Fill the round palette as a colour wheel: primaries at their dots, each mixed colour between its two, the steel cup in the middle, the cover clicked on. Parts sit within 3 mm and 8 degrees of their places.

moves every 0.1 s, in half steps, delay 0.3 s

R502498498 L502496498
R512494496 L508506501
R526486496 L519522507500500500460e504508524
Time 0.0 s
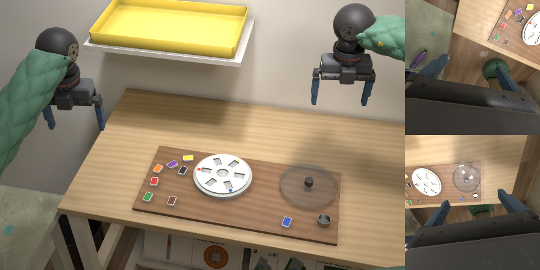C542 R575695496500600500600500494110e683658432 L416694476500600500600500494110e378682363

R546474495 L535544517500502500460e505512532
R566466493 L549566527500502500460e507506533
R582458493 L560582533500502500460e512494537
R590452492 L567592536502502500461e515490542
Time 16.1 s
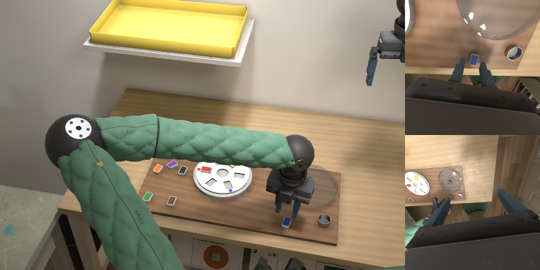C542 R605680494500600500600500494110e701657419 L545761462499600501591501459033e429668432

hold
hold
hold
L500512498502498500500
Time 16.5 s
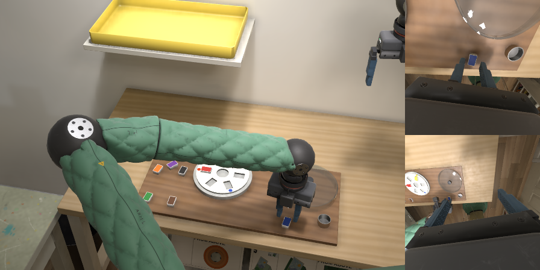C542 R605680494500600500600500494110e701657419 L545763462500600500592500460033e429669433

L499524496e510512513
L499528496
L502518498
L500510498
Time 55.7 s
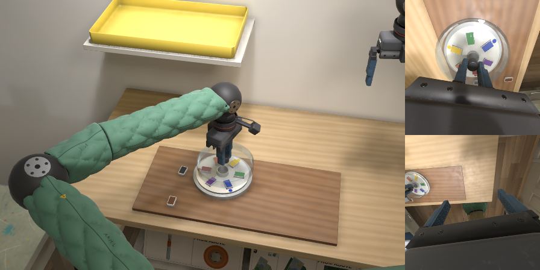C542 R605679494500600500600500493110e702657419 L503752504500600500445500417023e408686421

hold
hold
hold
L504496499
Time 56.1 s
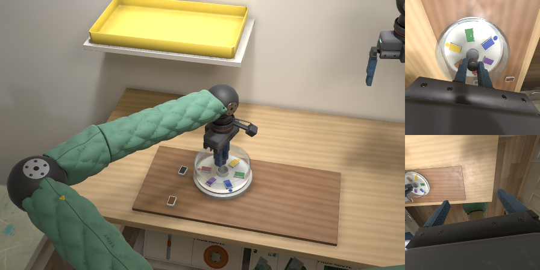C542 R605680494500600500600500494110e702657419 L503753505500600500445500417023e408686421

L506496497
hold
hold
hold
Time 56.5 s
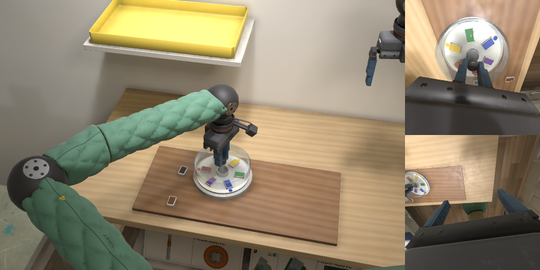C542 R605680494500600500600500494110e702657419 L503753505500600500445500417023e408686421

L502510500
L502522500
L502526498
L502518498
L502512498
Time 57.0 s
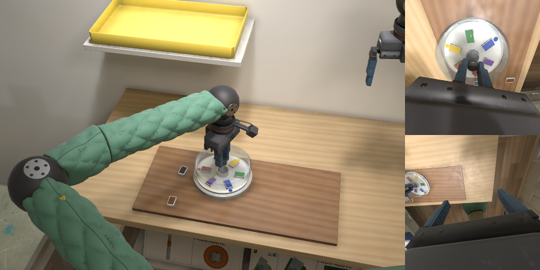C542 R605679494500600500600500494110e702657419 L503756505500600500445500417023e408687422

L502512498
L502510498
L502514498
hold
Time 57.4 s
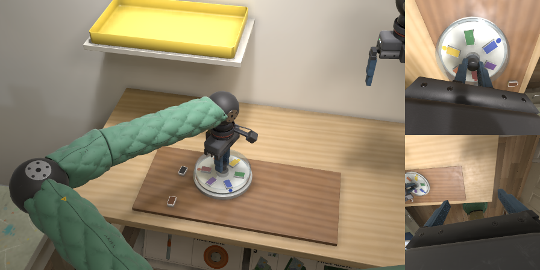C542 R605679494500600500600500494110e702657419 L503759505500600500445500417023e408688422

L502514498
hold
hold
L502504498
L502494498e509496509
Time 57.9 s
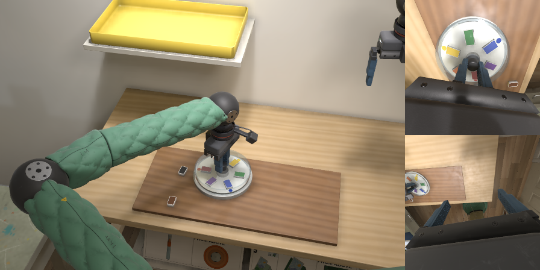C542 R605680494500600500600500494110e701657419 L503759505500600500445500417023e408689422

L502492498
hold
hold
L502492498500500500527
hold
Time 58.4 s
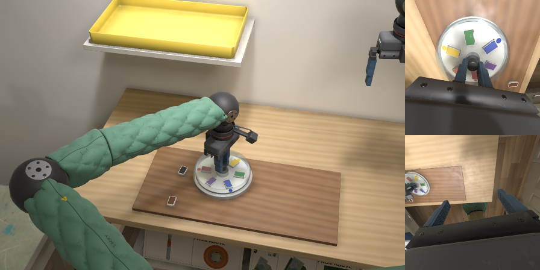C542 R605680494500600500600500494110e701657419 L503759505500600500445500417023e408688422

hold
hold
hold
hold
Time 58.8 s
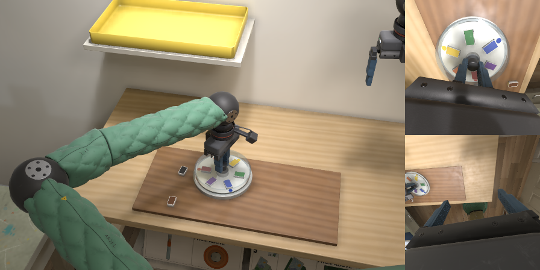C542 R605679494500600500600500494110e702657419 L503759505500600500445500417035e408688422

hold
L502498498
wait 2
L502476498
L502450498500500500540
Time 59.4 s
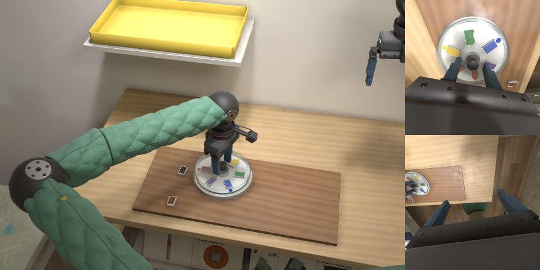C542 R605680494500600500600500494110e702657419 L503759505500600500445500417050e408688422

L503418493500500500540e510472500
L506400487500500500540e510464496
L511390478500500500540e509462494
L510400472500500500528e507470495
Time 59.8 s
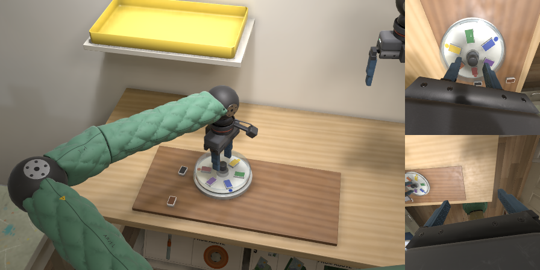C542 R605680494500600500600500494110e702657419 L503750504500600500445500417060e408685421

L508422474e508478499
L507448481e509486503
L504478489
L503490495
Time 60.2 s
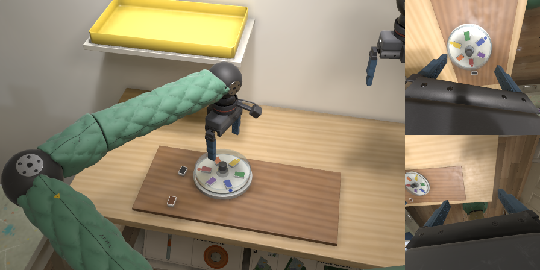C542 R605679494500600500600500494110e702657419 L505732500501600500445501417110e408679418

hold
hold
hold
hold
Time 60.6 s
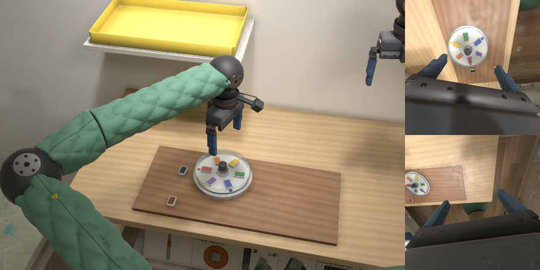C542 R605680494500600500600500494110e702657419 L505728499500600500445500417110e408676417

hold
hold
hold
hold
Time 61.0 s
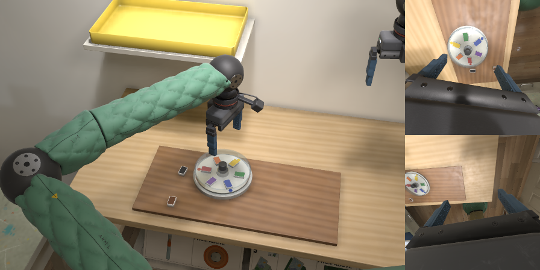C542 R605679494500600500600500494110e702657419 L505728499500600500445500417110e408676417

hold
hold
hold
hold
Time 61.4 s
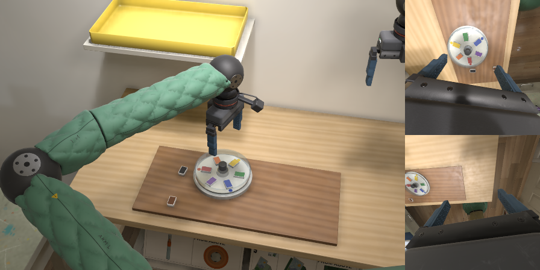C542 R605680494500600500600500494110e702657419 L505728499500600500445500417110e408676417

done
